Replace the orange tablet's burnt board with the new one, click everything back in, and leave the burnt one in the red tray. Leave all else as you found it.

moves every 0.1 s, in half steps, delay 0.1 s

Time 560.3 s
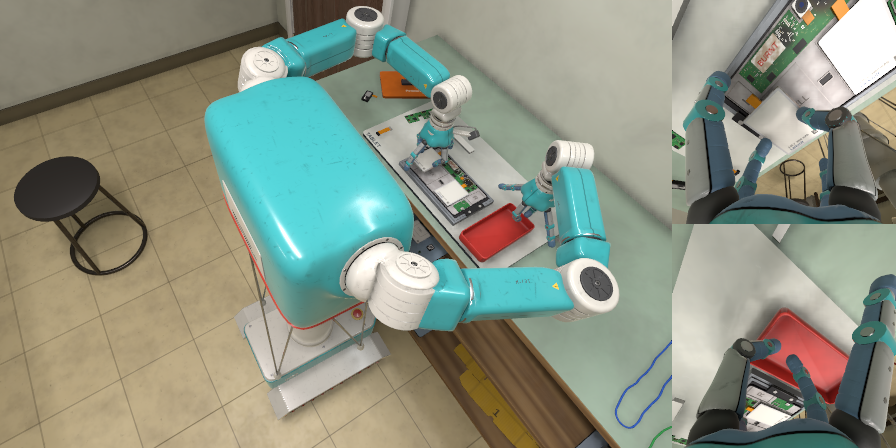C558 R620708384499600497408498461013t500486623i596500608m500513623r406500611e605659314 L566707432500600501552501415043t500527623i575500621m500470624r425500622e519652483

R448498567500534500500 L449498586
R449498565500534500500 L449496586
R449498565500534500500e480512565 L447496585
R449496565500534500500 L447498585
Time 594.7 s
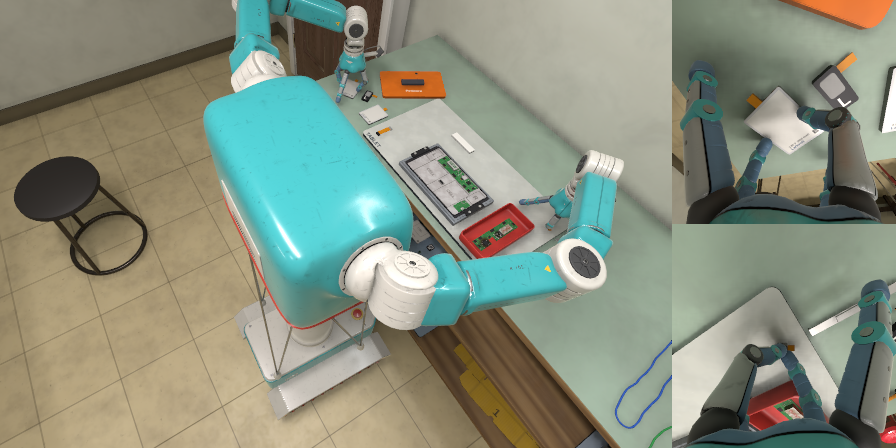C558 R644717382502600498429500430000t500494622i591500613m500505622r413500616e603660323 L517719516499600501588501452043t500528623i587500616m500471624r413500616e449644508

Ri494500504 Li497500502r505500503
Ri494500504r499500499 Li496500502r505500503
Ri494500503 Lr505500503
Ri495500503r496500498
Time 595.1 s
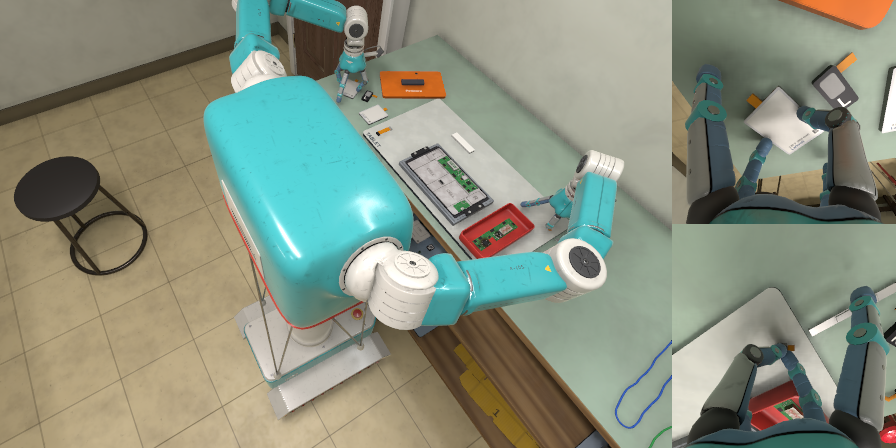C558 R644717382502600498429500430000t500494622i584500617m500505622r418500620e603660323 L517719516499600501588501452043t500528623i582500619m500471624r418500619e449644508

Rt500510493i499500500m500484488 L501480498i497500501r502500501
R498500499t500501497i509500495m500495495r493500495 L501454498
Rt500494500i511500493m500506500r490500492 L511438482500502500500i497500501
R498498499t500493501i511500492m500508501r492500494 L523440456500506500500
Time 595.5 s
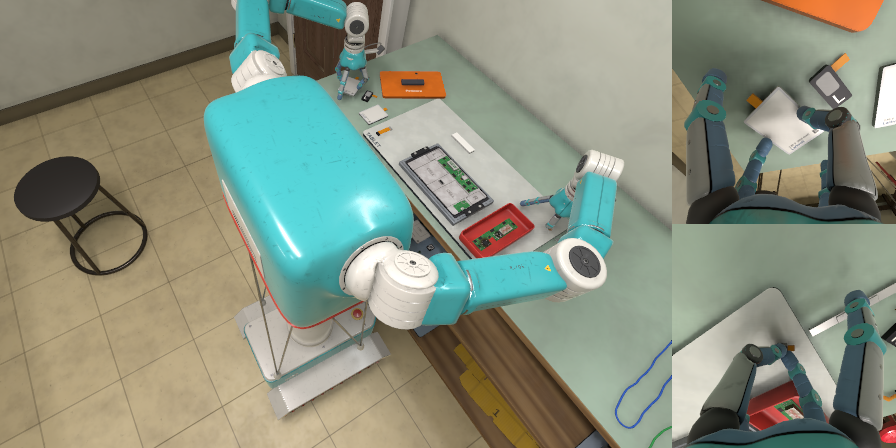C558 R644717382502600498429500430000t500494622i583500618m500505622r415500617e603660323 L517715516499600500588501452043t500528623i578500621m500471624r422500621e448642508

R498496499t500493502i505500496m500509502r492500493 L537460434500510500500
R498494499t500495502m500505502 L546482417500512500500
R501494498t500498501m500502501 L550496410500512500500
R500490500i503500497r498500498 L552498409500512500500
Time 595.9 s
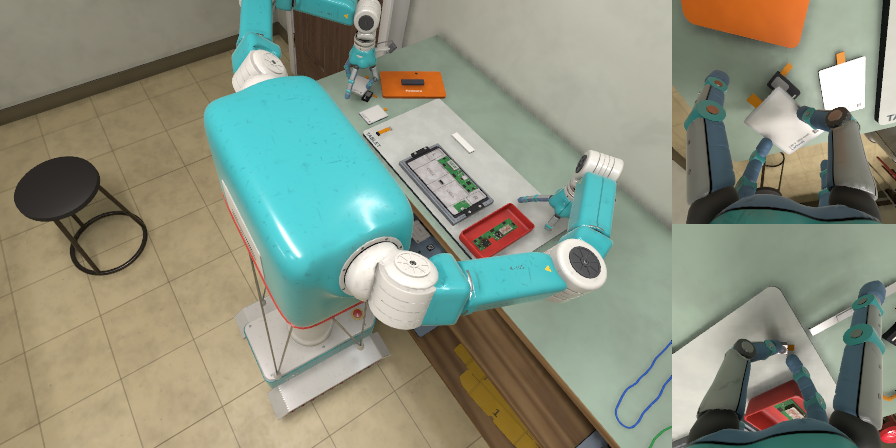C558 R643717382502600498429500430013t500487623i592500613m500513623r406500610e603660323 L525707503499600501584501446043t500528623i576500621m500471624r422500621e454642509

R498488499t500501500i503500497 L552498409500512500500
R498484499i503500497r499500500 L550498408500512500500
R499476498i502500498 L550498408500512500500e582520490
R499468498i504500496 L550498410500512500500
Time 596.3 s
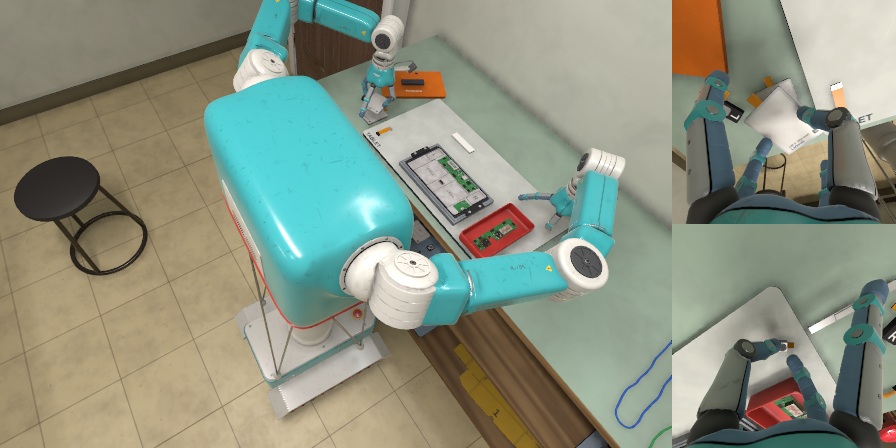C558 R643715382502600498429500430013t500487623i592500612m500513623r404500608e603659323 L537707483499600501579501439043t500528623i576500621m500471624r422500621e470648509

R498468499 L552496411498514499500
R498472499 L550498410498514499500
R498482499 L552498409501512498500
L550498408501512498500
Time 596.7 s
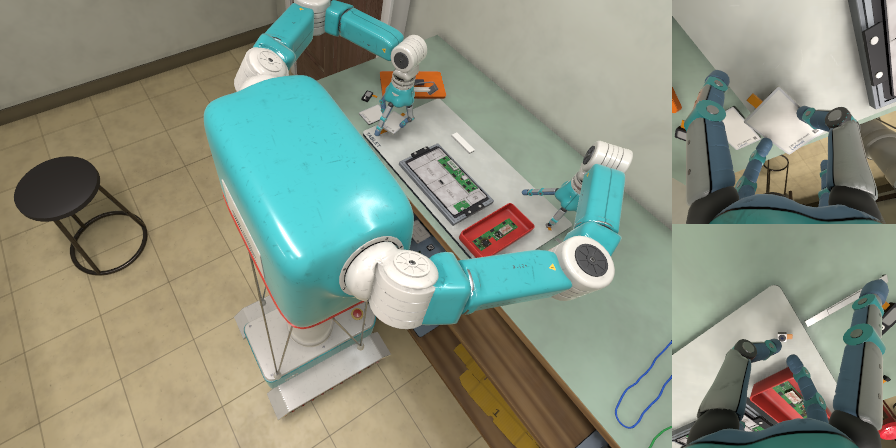C558 R643709382502600498429500430013t500487623i592500612m500513623r404500608e604656322 L548707463499600500573501431043t500528623i576500621m500471624r422500621e489652504

R498496499 L550496408500512500500
L552496411500512500500
L552498411501512498500
L550498408501512498500
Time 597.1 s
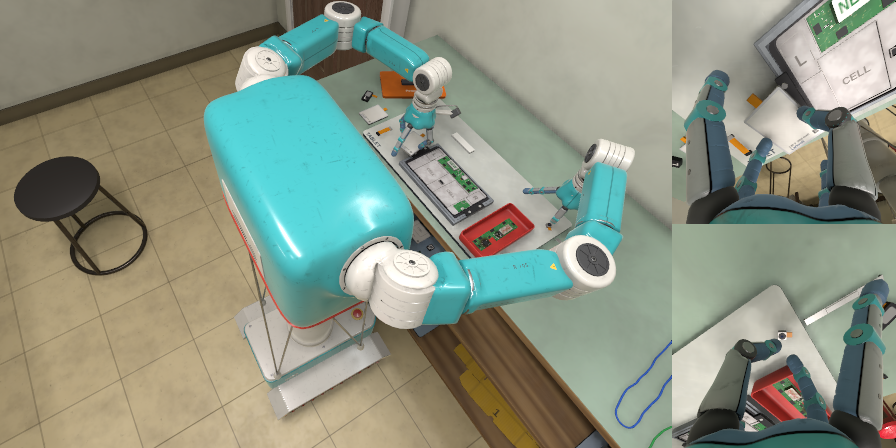C558 R643708382502600498429500430013t500487623i592500612m500513623r404500608e604655322 L560707443499600501566501425043t500528623i576500621m500471624r422500621e508655493

L550498408498512499500
L550498408498514499500
L550498410500514500500
L549496412501512498500
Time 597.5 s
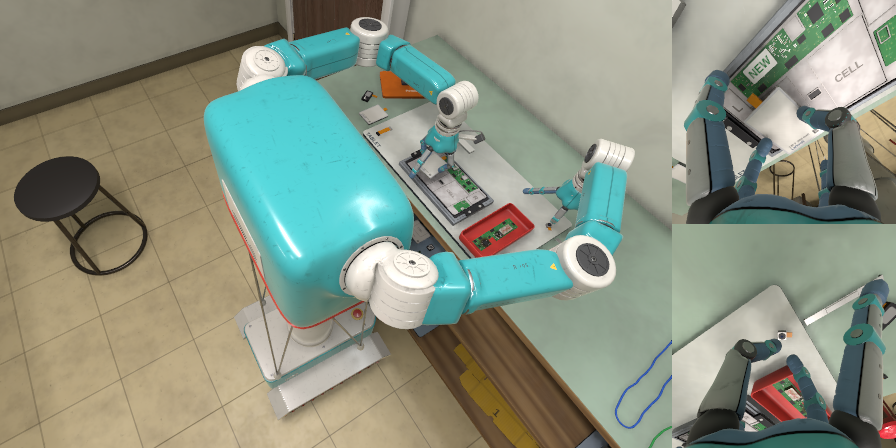C558 R643709382502600498429500430013t500487623i592500612m500513623r404500608e604655322 L572707423499600500558501419043t500528623i576500621m500471624r422500621e524656477

L541496426501510498500
L529498448501506498500
L514498473498504499500
L503496490
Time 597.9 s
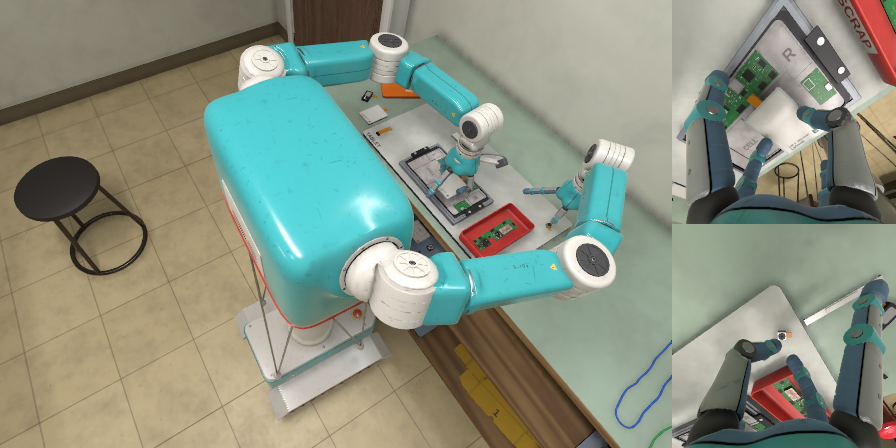C558 R643709382502600498429500430013t500487623i592500612m500513623r404500608e604655322 L581708408499600501552501415043t500528623i576500621m500471624r422500621e533655461

hold
hold
hold
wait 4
R497496497
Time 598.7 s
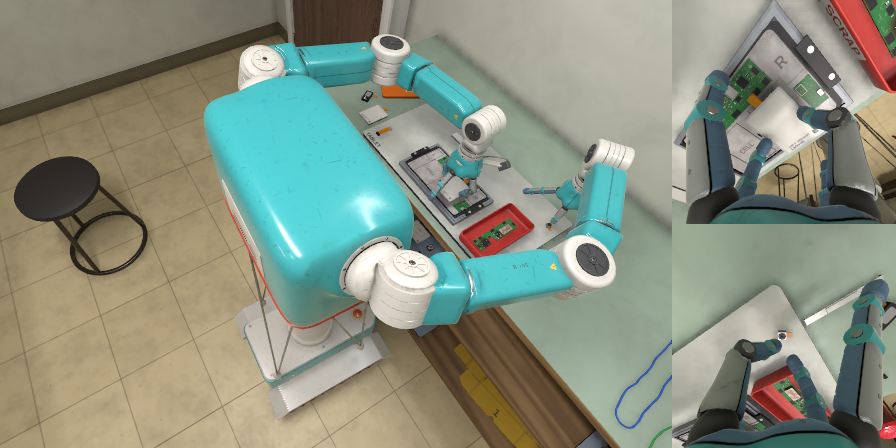C558 R643709382502600498429500430013t500487623i592500612m500513623r404500608e604655322 L582707406500600500551500414043t500528623i576500621m500471624r422500621e533655460

R497494497
hold
R498496499
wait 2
R500508500500502500500
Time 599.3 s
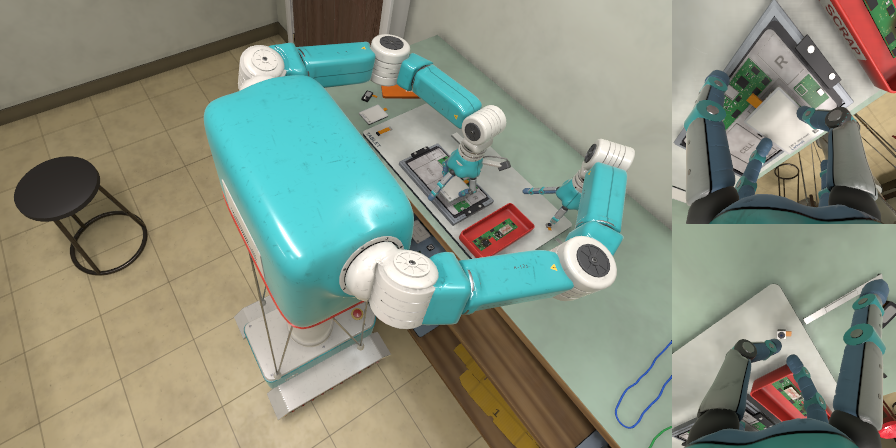C558 R643708382502600498429500430013t500487623i592500612m500513623r404500608e604655322 L582707406499600500552500414043t500528623i576500621m500471624r422500621e533655460

R501520502500506500500
R501528502500506500500
R501526502500506500500
R500522500
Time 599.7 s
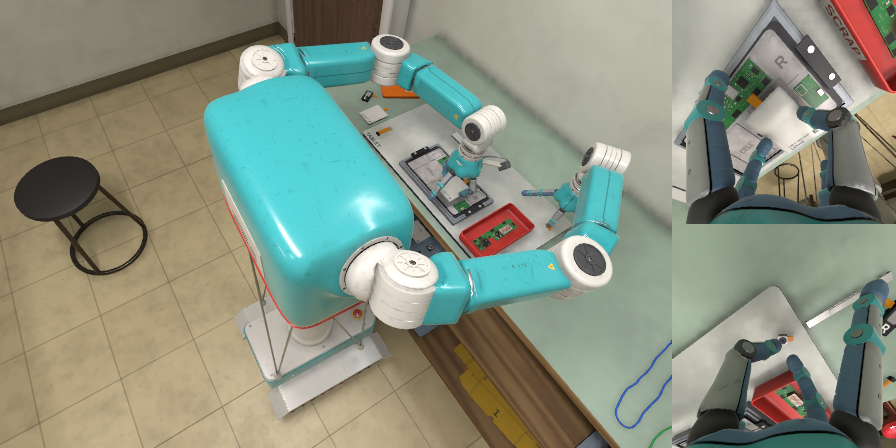C558 R644712382501600498427499432013t500487623i592500612m500513623r404500608e604657323 L582707407499600500552500414043t500528623i576500621m500471624r422500621e533655460

R498516499t500502500m500498500
R498508499t500505500m500494500
R500502500t500505500
R500500500t500506500m500494500
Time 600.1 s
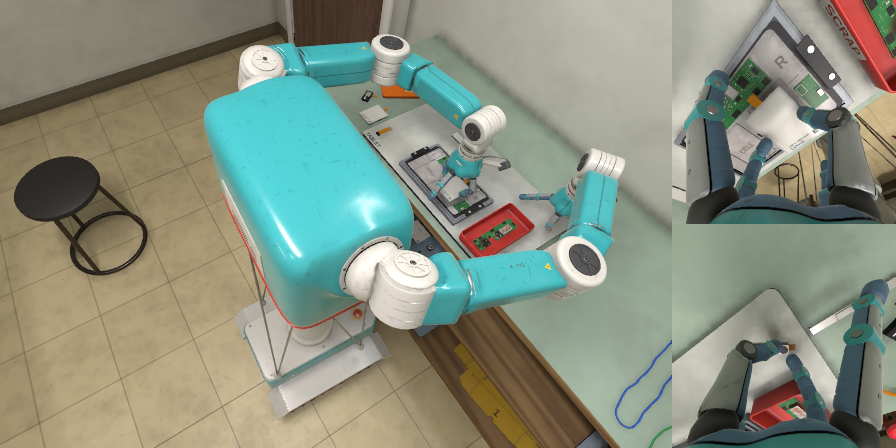C558 R644717383501600497425499433009t500489623i592500612m500512624r404500608e603659324 L582707406499600500552500414043t500528623i576500621m500471624r422500621e533655460

R498500499t500505500m500494500
Rt500502499m500496498
Rt500508494i503500498m500488492r502500501
Rt500514490i499500500m500480485r504500504
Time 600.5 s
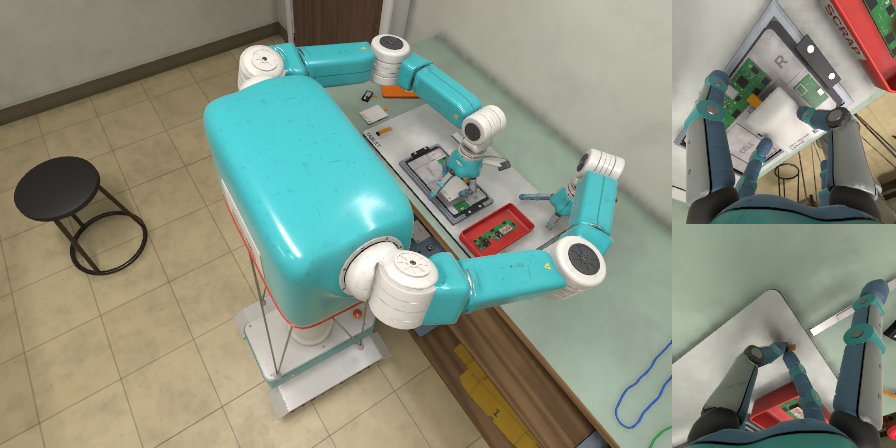C558 R644717383501600498425500433002t500492625i592500612m500508625r404500608e603659324 L582707406500600500552500414043t500528623i576500621m500471624r422500621e533655460

Rt500517489i497500503m500476483r505500504
Ri495500504r505500504
Ri495500504r505500504
Ri494500504r505500504
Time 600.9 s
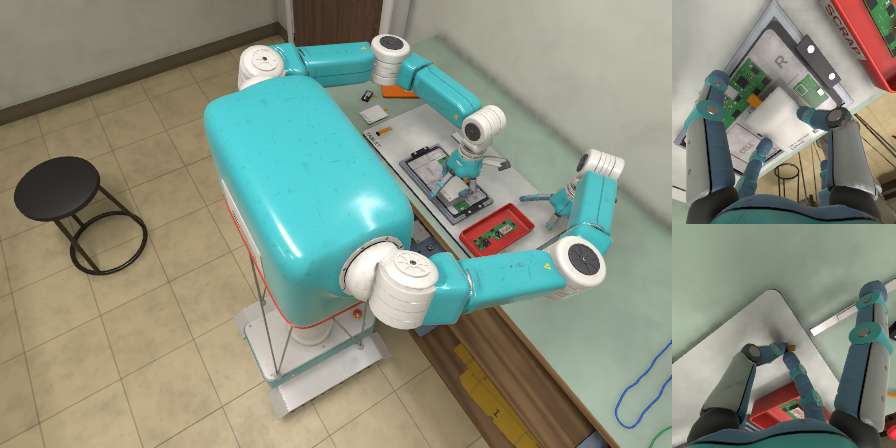C558 R644717383501600498425499433002t500492624i590500614m500508624r409500613e603659324 L582707406499600500552500414043t500528623i576500621m500471624r422500621e533655460

Rr506500504 L498508499
Ri496500503r506500504 L501520498
Ri495500503r505500503 L501522498
Ri497500502r505500503 L499516498
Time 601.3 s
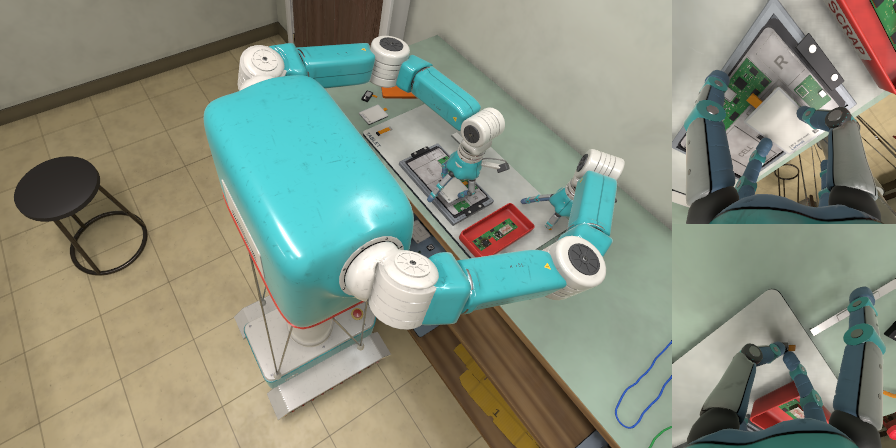C558 R644717383501600498425499433002t500492624i585500618m500508624r415500617e603659324 L582710406499600500552500414043t500528623i576500621m500471624r422500621e533656460

Ri499500500 L498512499
Ri499500500 L498512499
L498516499
Ri497500502r501500501 L498522499
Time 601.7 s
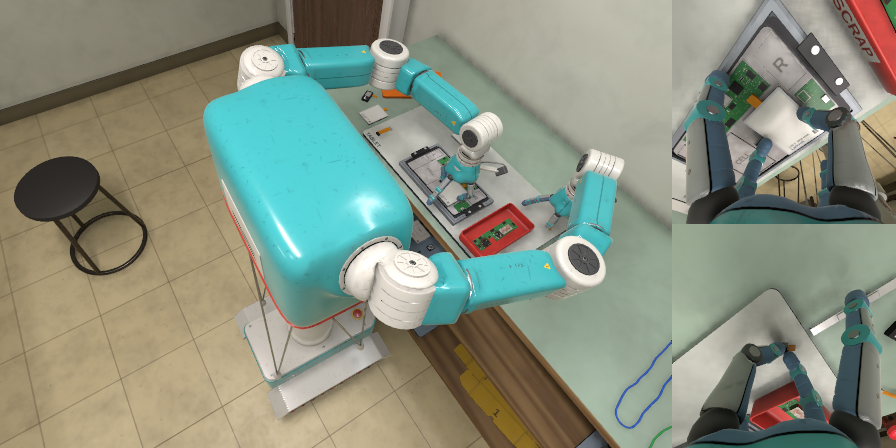C558 R644717383501600498425499433002t500492624i581500619m500508624r419500620e603659324 L582712406500600500551500414043t500527623i576500621m500471624r422500621e533657460

Ri496500502 L498522499
Rr500500499
Ri499500500r497500498
Ri499500500r498500499
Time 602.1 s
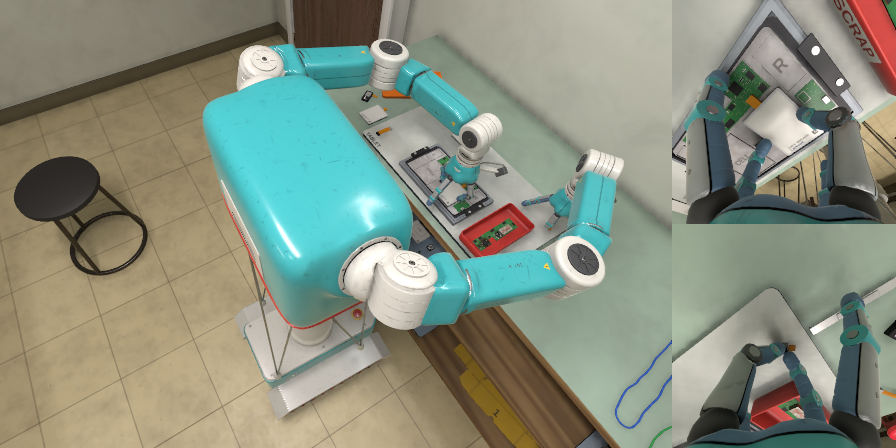C558 R644717383501600498425500433002t500492624i577500621m500508624r420500621e603659324 L582713406500600500551500414043t500527623i576500621m500470623r422500621e533658459

Ri498500501r502500501
Rr501500500
hold
Rr501500500
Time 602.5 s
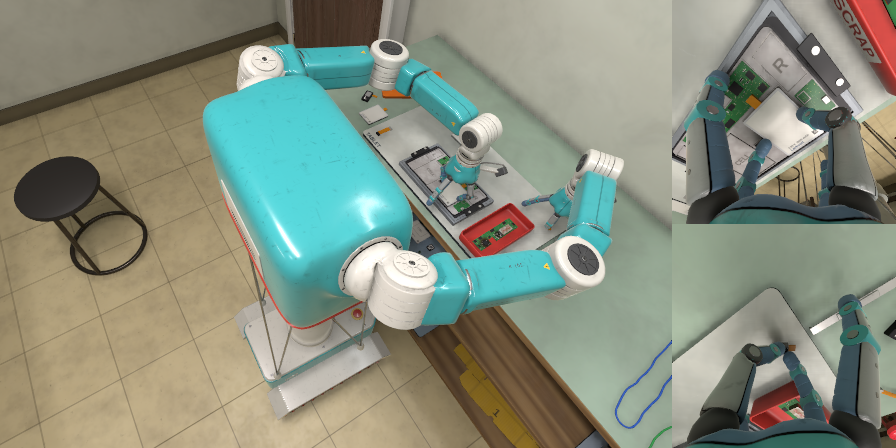C558 R644717383501600498425499433002t500492623i576500622m500508624r420500620e603659324 L582713406500600500551500414043t500527623i576500621m500470623r422500621e533658459

Rr503500501 Li499500501r501500500
L498514501t500488495i502500499m500522492r498500499
Rr504500502 L498506501t500497498i510500495m500510497r490500494
L498502501500500500500t500505500i512500493m500499500r489500493
L498500499t500506501i514500491m500495501r489500493
L498498499t500507501i511500492m500494501r489500492
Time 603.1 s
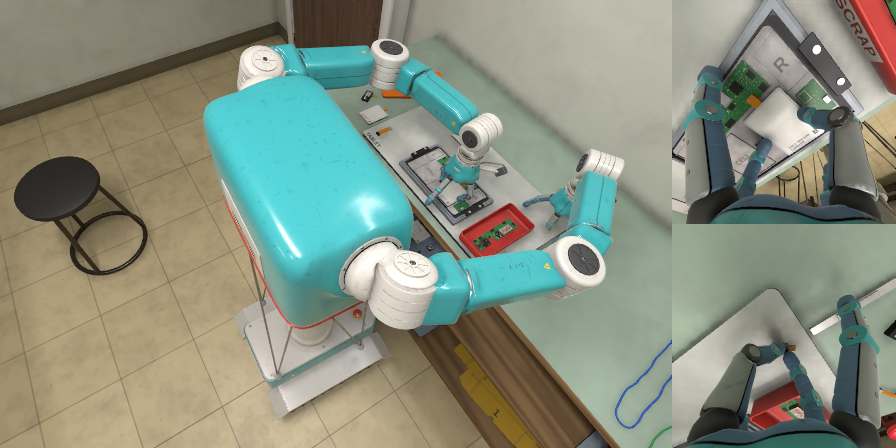C558 R644717383501600497425499433002t500492623i575500622m500508624r424500622e603659324 L582713407500600500551501414044t500528622i584500618m500471622r415500617e533658460

Lt500507501i509500493m500493501
R500480500 L498496499t500504500m500497500
R498454499 L498492499t500500501m500499500r498500498
R483444510502508501500 L498488499t500498500m500501500
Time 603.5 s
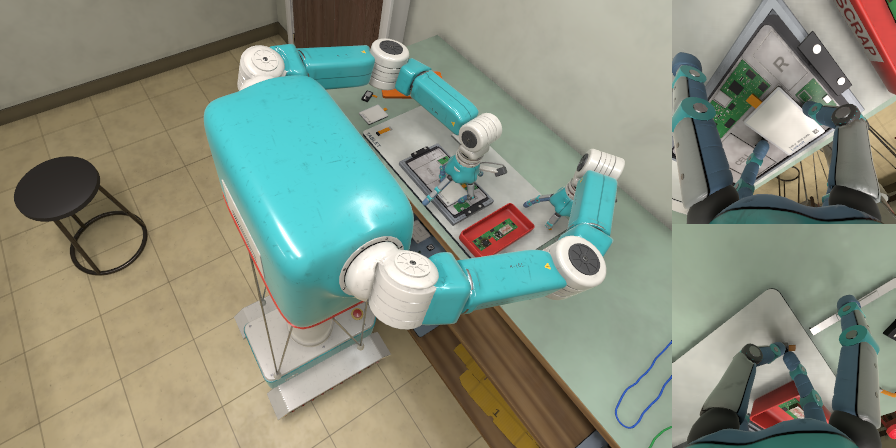C558 R644716383501600497425499433002t500493623i575500622m500508624r425500622e603659324 L582713407500600500551500414057t500536623i595500609m500465623r405500610e533658460

R463454523500520500500 L498484499
R449472536500528500500 L491478510r498500498
R438490543500532500500 L482470526
R433498546500536500500 L468474554
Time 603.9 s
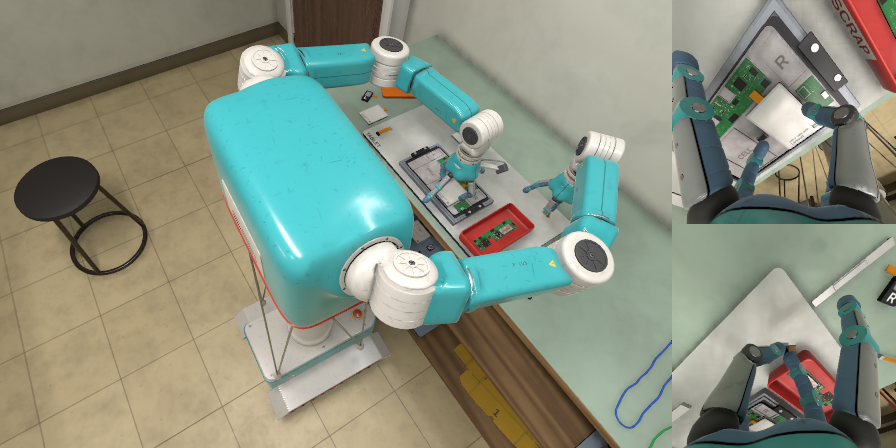C558 R637707387501600498417500444002t500493623i575500622m500508624r425500622e604655324 L581710407500600500551500414055t500534623i596500609m500466623r406500610e533656461

R433498546499536502500 L453486578
R435498546499536502500 L445496593
R435498546500536500500 L442500596
R436498544500536500500 L443498594
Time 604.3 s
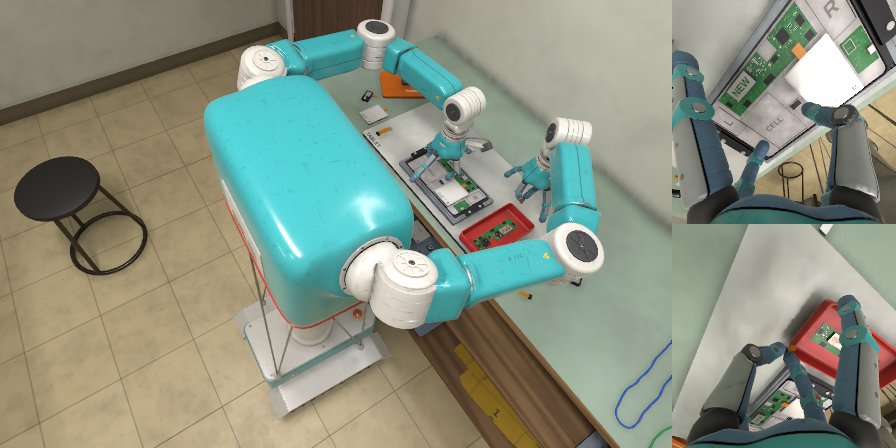C558 R623707398500600497405499468002t500493623i575500622m500508624r425500622e602656330 L572707423500600500551500414055t500534623i596500609m500466623r406500610e524655477

R436498544500536500500 L443498592
R435498546500536500500 L443498594
R435498546500536500500e480516540 L445498595
R436498544500536500500 L445498595
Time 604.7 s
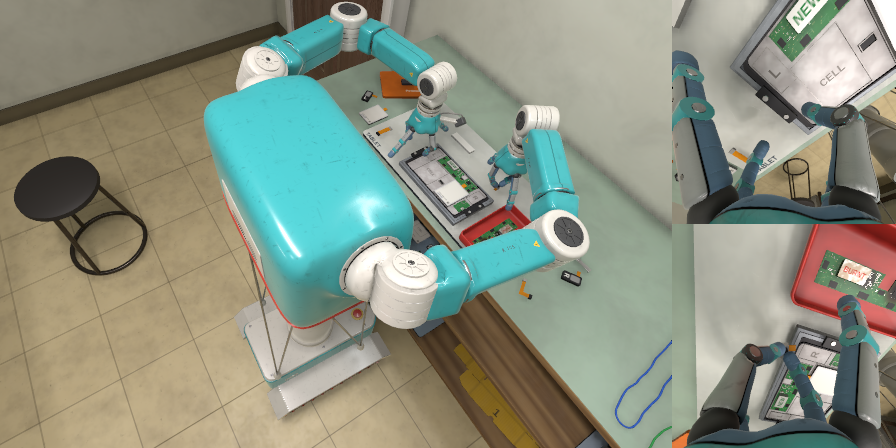C558 R609707408500600497400500494002t500493623i575500622m500508624r425500622e599658338 L560707444500600500551500414055t500534623i596500609m500466623r406500610e507654494

R436500542500536500500 L445496593
R446498537500530500500 L443496594
R460498526500522500500 L443498594
R477498514500512500500 L445498593
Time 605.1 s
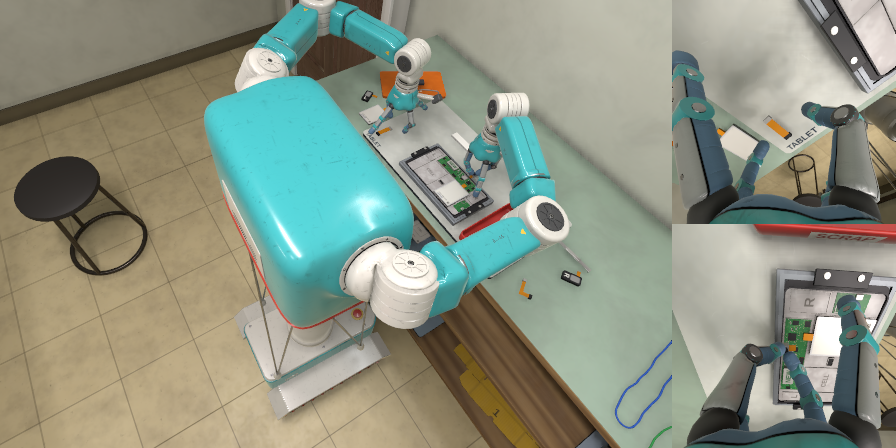C558 R596707417500600497402500520002t500493623i575500622m500508624r425500622e594660347 L547707465500600500551500414055t500534623i596500609m500466623r406500610e487651505

L446500591
L457510571
L473522544502498501500
L486520521
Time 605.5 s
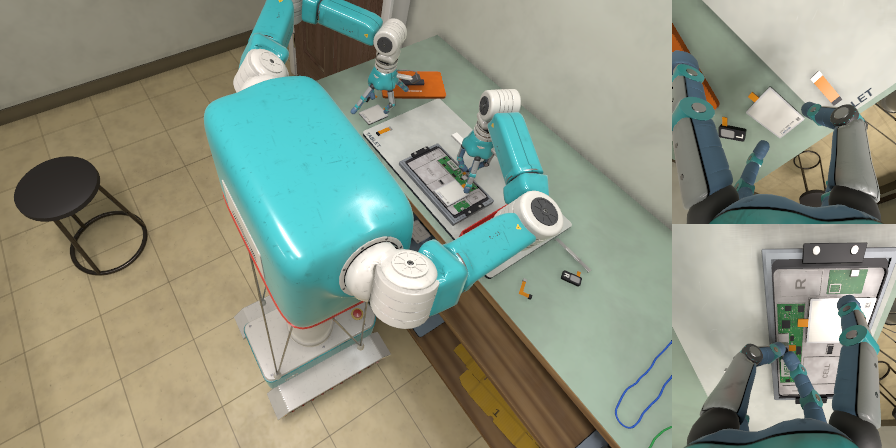C558 R594707419500600497403500525002t500493623i575500622m500508624r425500622e593660349 L536708484500600500551500414055t500534623i596500609m500466623r406500610e469647509

L494508507
R498496499
hold
hold
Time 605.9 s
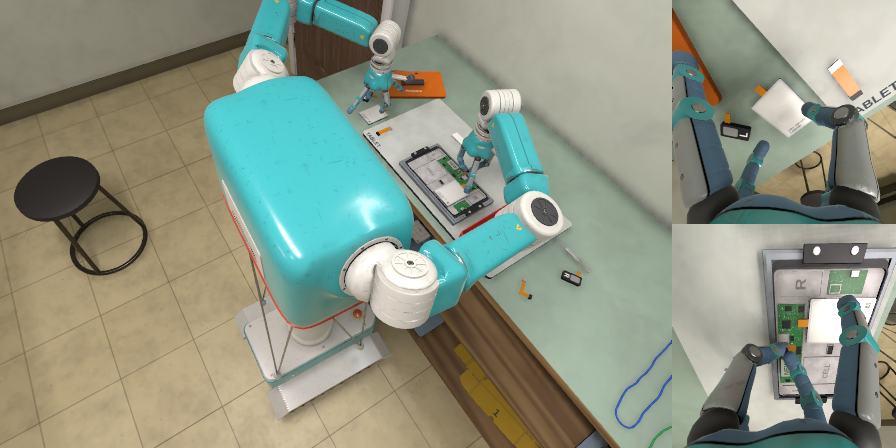C558 R594707419499600497403500525002t500493623i575500622m500508624r425500622e593660349 L535711487500600501552501415055t500534623i596500609m500466623r406500610e467648509

hold
hold
R499510498501500502500 L499508498
R501522498503500503500 L501518498
R501522498 L500522500
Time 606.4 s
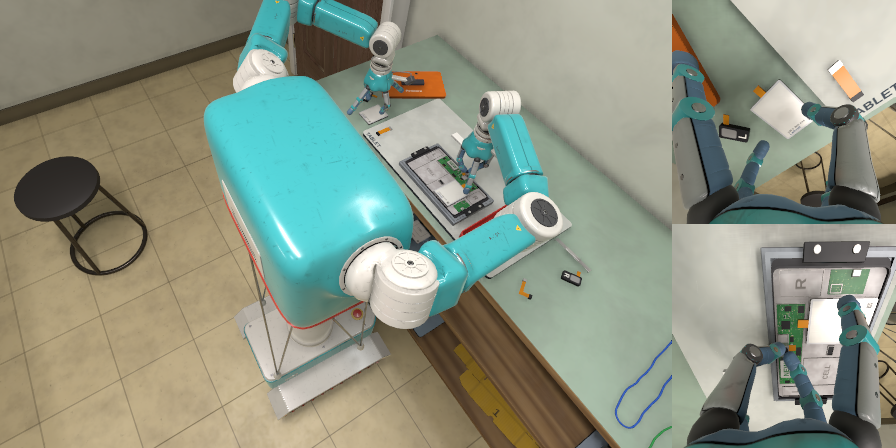C558 R594709419498600498403499525002t500493623i575500622m500508624r425500622e593661349 L535712486500600501552501415055t500534623i596500609m500466623r406500610e467648509

R501514498 L498520499
R498510499 L496518499
R498510499 L498514499
R499510498 L500512500
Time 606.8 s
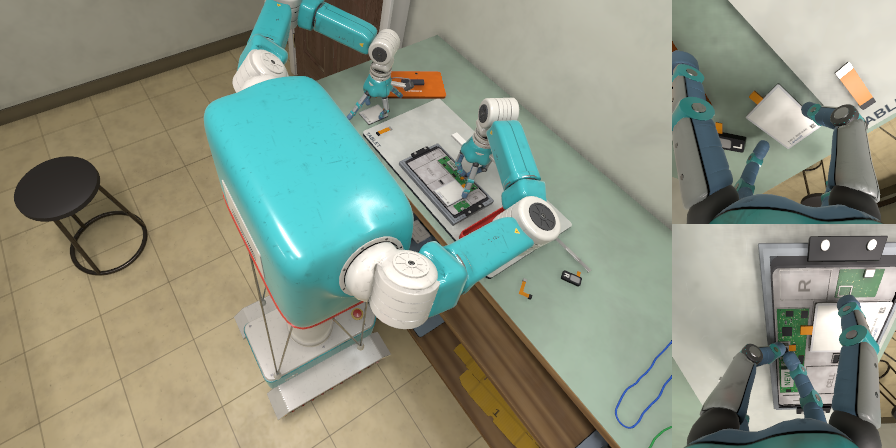C558 R594713419498600499403498525002t500493623i575500622m500508624r425500622e593663348 L535717487500600501552501415055t500534623i596500609m500466623r406500610e467651509

R499514498499500502500 L500512500t500496500m500505500r498500498
Lt500495500
L500502500t500495500m500506500
L500500500t500495500m500506500
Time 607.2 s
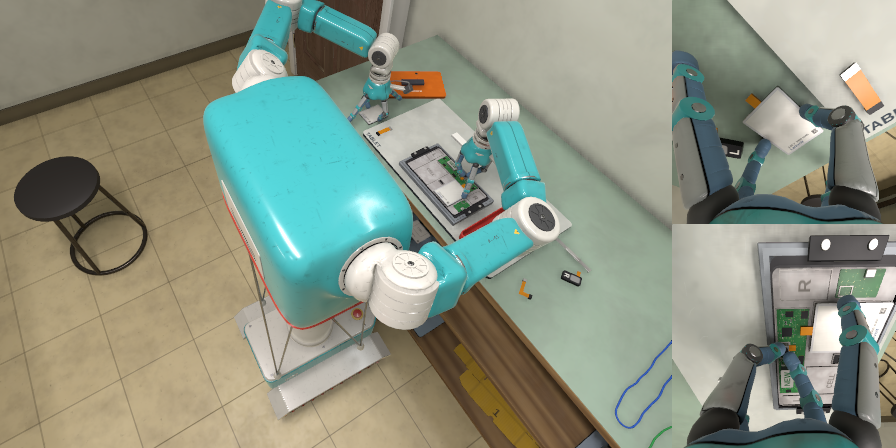C558 R594713419497600499403498525002t500493623i575500622m500508624r425500622e593664348 L535719486500600501552501415048t500530623i596500609m500469623r406500611e468652509

L500502500t500497499m500505498
L500502500t500490497i497500503m500515495r499500499
Lt500485494i495500504m500523490r502500502
Lt500483493i495500504m500526489r505500504
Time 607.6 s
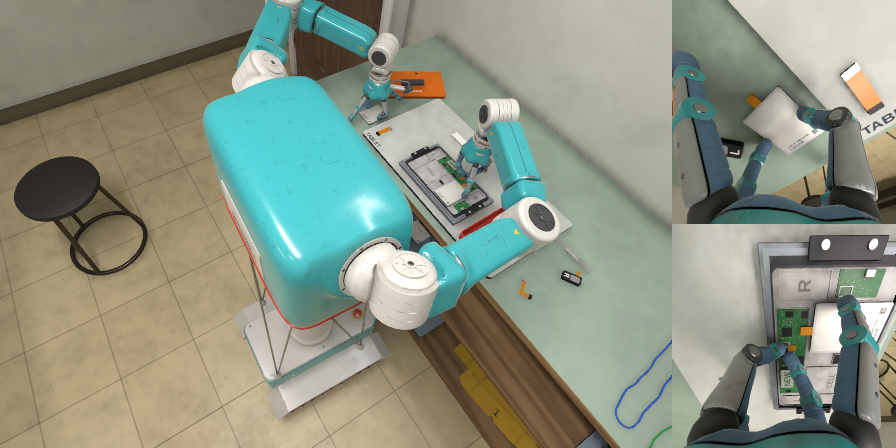C558 R594713419497600499403498525002t500493623i575500622m500508624r425500622e593664348 L535719487500600501552501415043t500528623i595500610m500471623r407500611e468652509

Li495500504r505500504
Li495500504r505500504
Li495500504r504500503
Rt500516490m500476483r499500500 Li494500504r503500502
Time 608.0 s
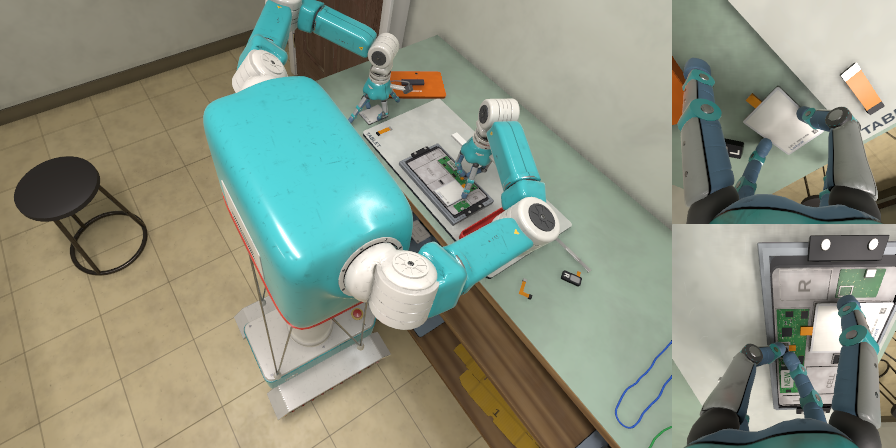C558 R594713419497600499403498525002t500493623i575500622m500508624r425500622e593664348 L535719487500600501552501415043t500527623i589500615m500471623r412500616e468652509

R498508499t500511493i506500497m500482488r494500497
R499506498t500502497i512500494m500495495r486500492
R499504498t500495500i517500489m500504499r486500491 Li496500502r502500501
R501502498t500494500i514500490m500505500r489500493 L500498500
